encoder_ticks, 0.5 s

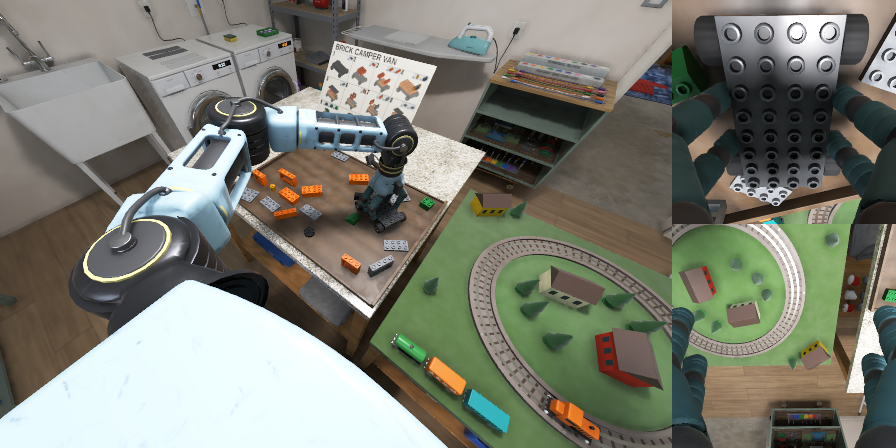R joints 132 6 -120 29 -49 115 111, 546 -165 1301, 0 0 -100, 0 100 0, 112, tips 19 -66 131, 19 66 131, -19 66 131, -19 -66 131. L joints 88 46 -96 90 -92 82 23, 520 226 926, 0 0 -100, 93 -36 0, 57, tips 19 35 130, 19 -38 131, -19 -37 131, -19 36 131. Torso joints 716. Base. Head 40 53. Camera 112 49 1408, 46 39 -80, 64 -76 0
3546,2120,686,2379,1487,3359,3311,112,19,-66,131,19,66,131,-19,66,131,-19,-66,131,3045,2570,951,3068,1004,2978,2308,57,19,35,130,19,-38,131,-19,-37,131,-19,36,131,716,0,0,2048,2505,2647

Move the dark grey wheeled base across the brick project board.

3546,2120,686,2379,1487,3359,3311,112,19,-66,131,19,66,131,-19,66,131,-19,-66,131,3038,2568,948,3064,999,2970,2307,42,19,7,122,19,8,114,-19,7,114,-19,-7,115,716,0,0,2048,2504,2647
